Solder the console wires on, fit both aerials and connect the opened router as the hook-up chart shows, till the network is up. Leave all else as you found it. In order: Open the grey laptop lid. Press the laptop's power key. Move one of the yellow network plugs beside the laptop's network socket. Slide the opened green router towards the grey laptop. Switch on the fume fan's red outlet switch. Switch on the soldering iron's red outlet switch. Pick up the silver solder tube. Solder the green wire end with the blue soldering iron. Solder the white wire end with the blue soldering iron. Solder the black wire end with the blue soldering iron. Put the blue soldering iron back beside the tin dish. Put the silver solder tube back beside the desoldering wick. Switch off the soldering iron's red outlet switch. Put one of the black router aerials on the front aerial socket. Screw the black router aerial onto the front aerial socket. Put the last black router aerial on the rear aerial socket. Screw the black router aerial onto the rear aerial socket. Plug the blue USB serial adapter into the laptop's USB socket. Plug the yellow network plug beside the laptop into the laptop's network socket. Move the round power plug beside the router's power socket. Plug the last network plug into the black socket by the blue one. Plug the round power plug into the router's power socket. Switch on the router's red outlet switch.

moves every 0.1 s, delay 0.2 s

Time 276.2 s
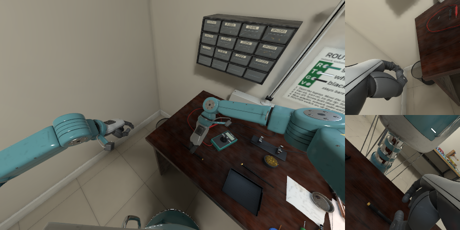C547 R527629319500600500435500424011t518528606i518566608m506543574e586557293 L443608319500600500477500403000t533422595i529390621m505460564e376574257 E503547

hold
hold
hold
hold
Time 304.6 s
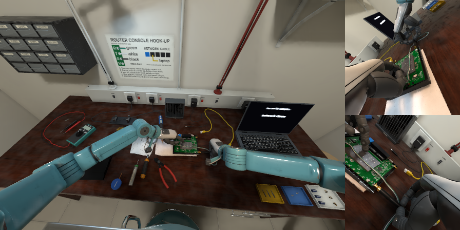C546 R553643318498600501504499600000t518536606i519554608m506541564e616570264 L501641331514599504406515470000t533422595i529391621m505460564e417590277 E503547

hold
Li500501500
Li500499500
Li500499500
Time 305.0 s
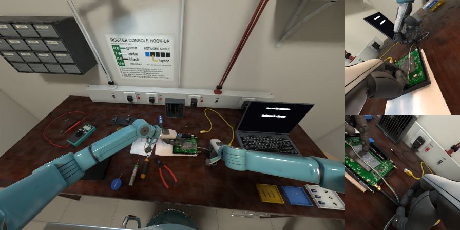C546 R553643317498600501504499600000t518536606i519554608m506541564e616570264 L501641331514599504406515470000t533422595i529391622m505460564e417590277 E503547

Li500501500
Li500499499
hold
Li500501500
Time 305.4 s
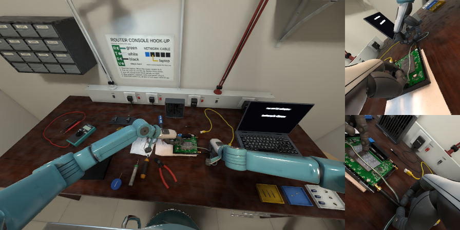C546 R553643317497600501504499600000t518536606i519554608m506541564e616570264 L501641331514599504406515470000t533422595i529390622m505460564e417590277 E503547

hold
hold
Li500502501
hold
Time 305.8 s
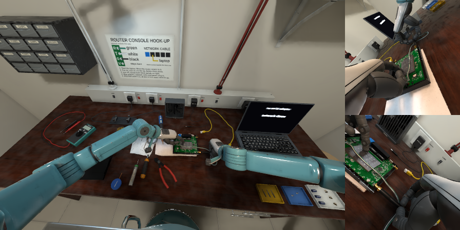C546 R553643317497600501504499600000t518536606i519554608m506541564e616570264 L501641331514599504406515470000t533422595i529389621m505460564e417591277 E503547

hold
hold
hold
Li500502501
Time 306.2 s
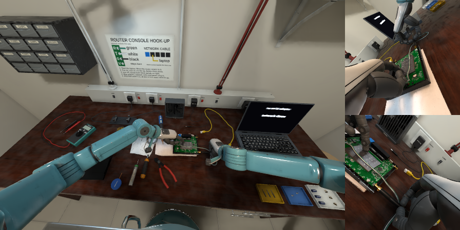C546 R553643317497600501504499600000t518536606i519554608m506541564e616570264 L501641331514599504406515470000t533422595i529390621m505460564e417591277 E503547

hold
hold
hold
hold
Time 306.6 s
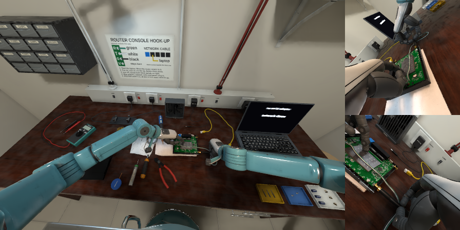C546 R553643317497600501504499600000t518536606i519554608m506541564e616570264 L501641331514599504406515470000t533422595i529390621m505460564e417591277 E503547

hold
hold
hold
hold
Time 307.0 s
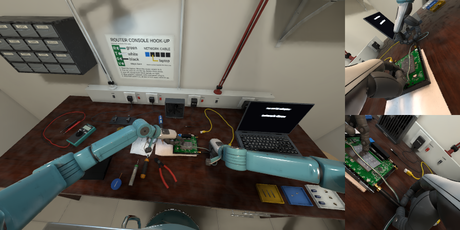C546 R553643317497600501504499600000t518536606i519554608m506541564e616570264 L501641331514599504406515470000t533422595i529390622m505460564e417591277 E503547

hold
Li501502500
hold
hold
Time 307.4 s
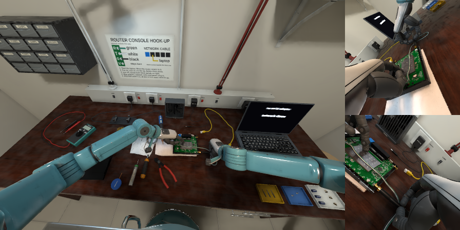C546 R553643317497600501504499600000t518536606i519554608m506541564e616570264 L501641331514599504406515470000t533422595i529390622m505460564e417591277 E503547

Ri501497498m500499500
Rt500501500i500499499 Li500503501
Rt500499500i500501500m500501500
Rm500501500
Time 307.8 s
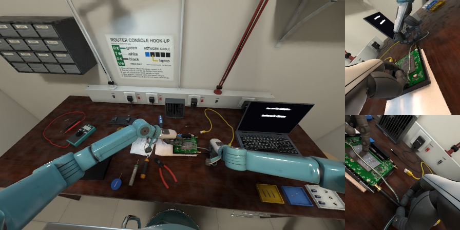C546 R553643317497600501504499600000t518536606i519554608m506541564e616570264 L501641331514599504406515469000t533422595i529390621m505460564e417591277 E503547

Rt500498500i500502500
Rt500497500i499503500 Li499503501
Rt500495501i499505500
Rt500493500i499510500m500501505 Li499504502
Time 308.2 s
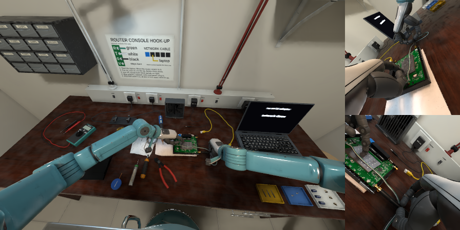C546 R553643318497600502504499600000t518535606i519556608m506541564e616570264 L501641331514599504406515469000t533422595i529390621m505460564e417591277 E503547

Rt500495500i499508500m500501507
Rm500501508
Rm500501505 Li500503501
R500495500m500501503
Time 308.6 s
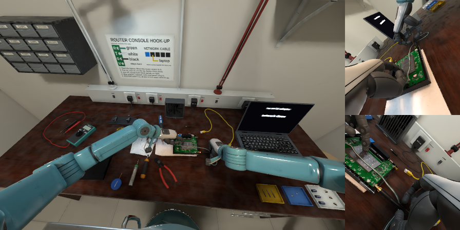C546 R553643318498600501504499600010t518528606i518565608m506542569e616570264 L501641331514599504406515470000t533422595i529391622m505460564e417591277 E503547

R500489500
R500484500m500501502
R500483500
R500484500 Li499502501
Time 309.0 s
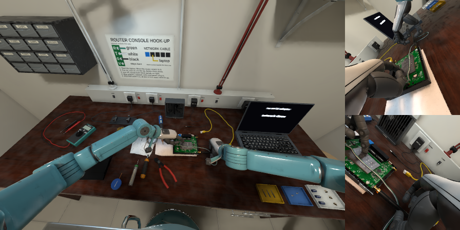C546 R553640317497600502504499600011t518528606i517566608m506543573e617568264 L501641330514599504406515470000t533422595i529391621m505460564e417591277 E503547

R500486500
R500491500
hold
hold
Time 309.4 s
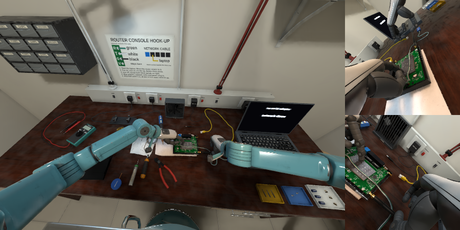C546 R553633317498600502504498600012t518528606i517566608m506543574e618566264 L501641330514599504406515470000t533422595i528390621m505460564e417591277 E503547

hold
Li500502501
Rt500497504i499504506
Rt500487514i497516515
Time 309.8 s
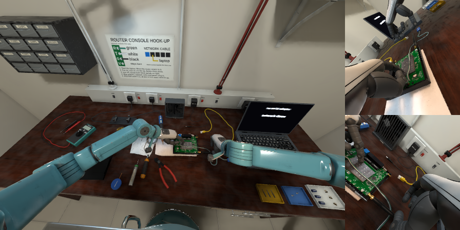C546 R553633317498600501504499600012t518528606i517566608m506543574e618566264 L501641330514599504406515470000t533422595i528390621m505460564e417591277 E503547

Rt501475518i497530517 Li500503501
Rt500468513i499533509
Rt498473504
Rt497484499i501510498
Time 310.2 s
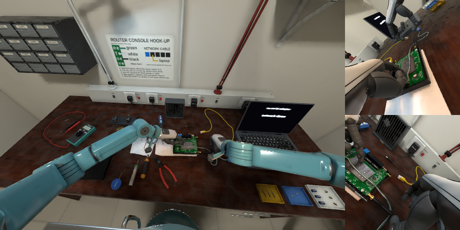C546 R553633317498600501504499600041t518511623i514590625m506544575e618566264 L501641331514599504406515470000t533422595i529390622m505460564e417591277 E503547

Rt498492498
hold
hold
Rt499499500
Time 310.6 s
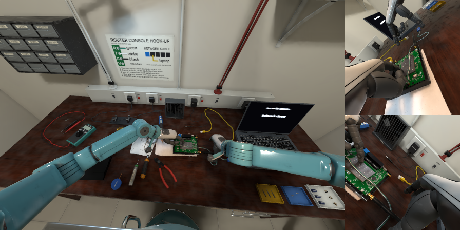C546 R553633317498600501504499600071t516489623i515606624m506544575e618566264 L501641331514599504406515470000t533422595i529390622m505460564e417591277 E503547

Rt499509501i500496501
Rt499515502i500491502 Li500502500
Rt500516501i500489501
Rt500513500i500487500
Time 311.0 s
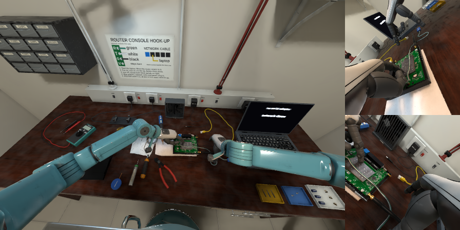C546 R553633317498600501504499600066t515492624i515603624m506544575e618566264 L501641331514599504406515470000t533422595i529390622m505460564e417591277 E503547

Rt500511500i500488500
Rt500513500i500488500 Li500503501
Rt500515500i500487500
Rt500512500i500488500 Li500504502
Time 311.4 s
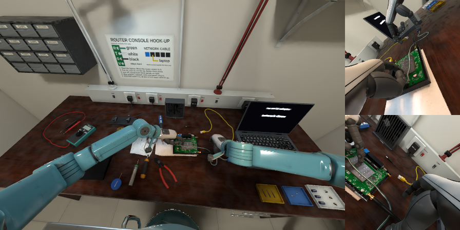C546 R553633317498600501504499600041t515509624i515587625m506544575e618566264 L501641330514599504406515470000t533422595i529390621m505460564e417591277 E503547

Rt500509500i500488500
Rt500508500i500488500
Rt500509500i500488500 Li500503501
Rt501504499i501494499m500500499
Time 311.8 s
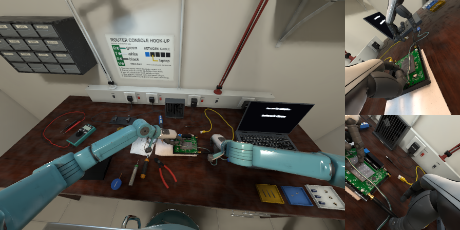C546 R553633317498600501504499600020t515523625i515573625m506544574e618566264 L501641331514599504406515470000t533422595i529391621m505460564e417591277 E503547

Rt500499500i500499500m501500500
Rt500503500i500497500 Li499502501
Rt501513496i501487496m500500499
Rt500501500i499500500m499500500
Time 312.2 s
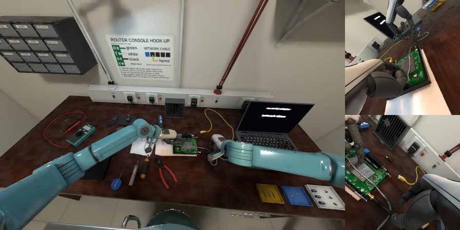C546 R553633317498600501504499600012t515527624i516565625m506544574e618566264 L501641331514599504406515470000t533422595i529391621m505460564e417591277 E503547

Rt500501500i500499500
Rt501512496i502489496m500500498
Rt500499501i500501501m501500500
Rt501509498i501493498m500500499
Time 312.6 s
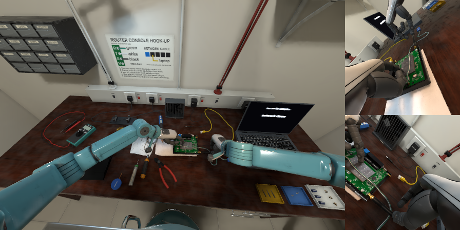C546 R553633317498600501504499600005t515532624i516561625m506544574e618566264 L501641330514599504406515470000t533422595i529390621m505460564e417591277 E503547

R501500500501500500500t499492503i498509503m500500501
R503501499504501499500
R504503498507501498500m500500501 Li500502501
R505504497508501498500
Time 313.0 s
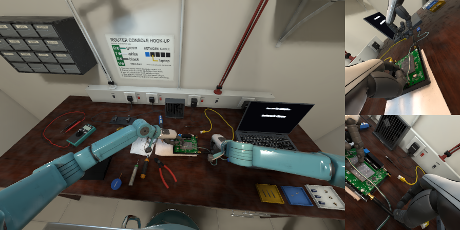C546 R553633317498600503504497600000t516537623i516557624m506544573e619566263 L501641331514599504406515470000t533422595i529390621m505460564e417591277 E503547

R505503497509500498500t500499500
R504504497509500499500
R503504498509500499500e501505494
R501504498510500499500e499506495
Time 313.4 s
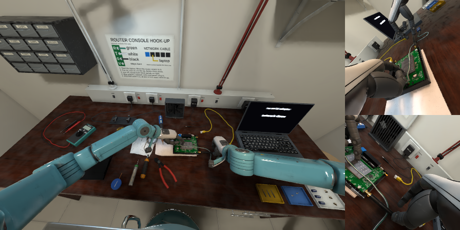C546 R555634317501599515505485599005t515532625i515562625m506544574e620569260 L501641331514599504406515470000t533422595i529390622m505460564e417591277 E503547

R500505498510500499500
R500506498510500499500
R500506499510500500500 Li500502500
R500506499510500500500
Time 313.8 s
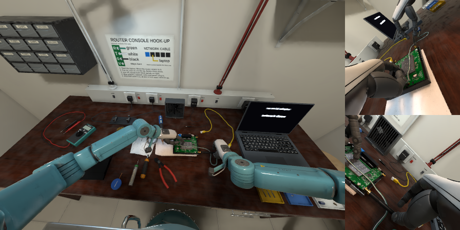C546 R556636316502596529505471596006t515532624i515562625m506544574e619572257 L501641330514599504406515470000t533422595i529390622m505460564e417590277 E503547

R500506498510500500500
R500506499509500499500 Li500502501
R500505499508500499500 Li500503501
hold
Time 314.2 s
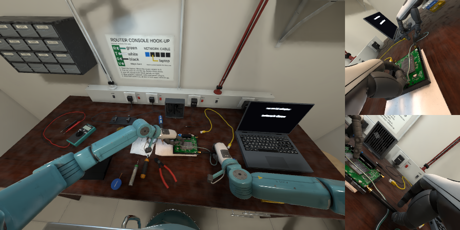C546 R556638316502591542504458591006t515532625i515562625m506544574e618576254 L501641331514599504406515470000t533422595i529390621m505460564e417591277 E503547

hold
hold
hold
hold
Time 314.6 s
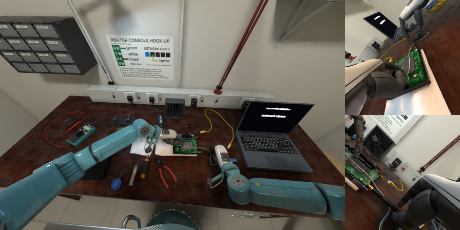C546 R556639316503588547504453588005t515532624i515562625m506544574e617577254 L501641331514599504406515470000t533422595i529390621m505460564e417591277 E503547

hold
Li500503502
hold
hold
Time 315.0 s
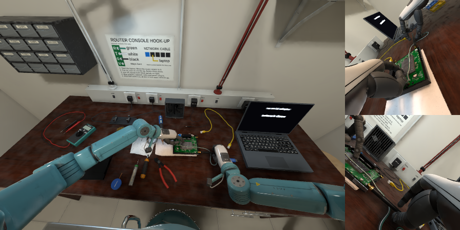C546 R556639316503588547504453588005t515532624i515562625m506544574e617577254 L501641331514599504406515470000t533422595i529390621m505460564e417591277 E503547

hold
Li499502500
Rt500503500i500498500 Li499501500
Rt500505500i500495500
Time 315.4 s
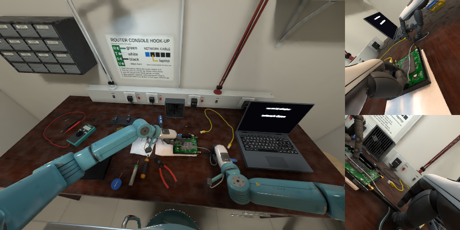C546 R556639316503588547504453588005t515532624i515562625m506544574e617577254 L501641331514599504406515470000t533422595i529391622m505460564e417591277 E503547

Rt500505500 Li500502501
Rt500505500i501495500
R500501500t500505500i501495500
Rt500500499i501495500
